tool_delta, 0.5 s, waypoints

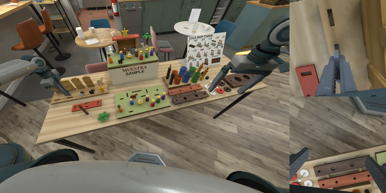R 396 358 310, 0 100 0, -99 0 11, 128. L -592 561 459, 0 100 1, -22 -1 98, 9. Base. Camera 639, 0 80 60, 100 0 0

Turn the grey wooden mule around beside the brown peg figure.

R500500500500500500500 L385477453501500574491 B500500500
